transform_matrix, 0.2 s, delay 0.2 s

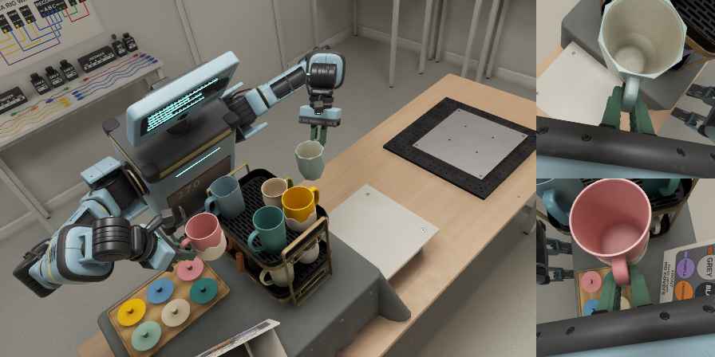R 472 -226 503, -2 55 -83, 100 2 0, 14. L 422 257 461, 22 -44 -87, -90 -43 -1, 12. Base. Camera 1081 -349 1237, -61 38 -69, 65 74 -16
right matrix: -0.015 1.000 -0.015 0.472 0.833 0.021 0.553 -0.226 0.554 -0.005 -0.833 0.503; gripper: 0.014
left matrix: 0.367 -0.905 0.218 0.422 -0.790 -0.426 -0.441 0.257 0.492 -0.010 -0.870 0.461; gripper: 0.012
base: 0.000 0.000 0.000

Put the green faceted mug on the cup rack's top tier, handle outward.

right matrix: -0.015 1.000 -0.015 0.472 0.832 0.021 0.555 -0.226 0.555 -0.005 -0.832 0.503; gripper: 0.000
left matrix: 0.024 -0.999 0.021 0.383 -0.869 -0.031 -0.495 0.243 0.495 -0.006 -0.869 0.500; gripper: 0.000
